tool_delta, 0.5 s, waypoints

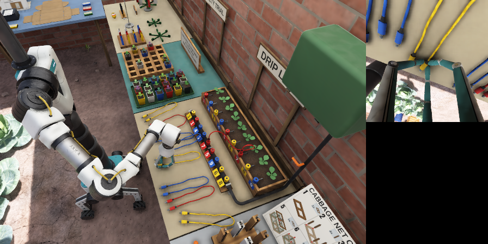R -130 1145 588, -23 97 -6, 23 0 -97, 12, tips 0 -16 199, 8 6 198, -9 7 198. Base. Camera 1156, -1 79 62, 100 1 0

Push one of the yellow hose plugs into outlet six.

R499500502500500500496t500521492i481484490m516484492 B500500500
